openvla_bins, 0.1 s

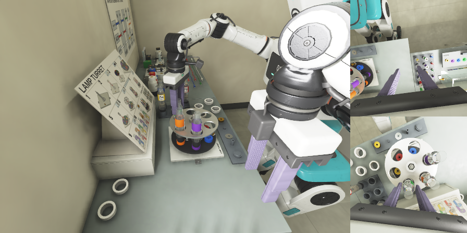R 13 -34 707, 5 81 58, -44 54 -72, 48. L 168 124 331, 5 82 58, 8 57 -82, 60. Base. Camera 547, -5 -81 -58

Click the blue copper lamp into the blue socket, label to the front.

127 113 118 128 128 128 95 128 128 128 128 128 128 120 128 128 128
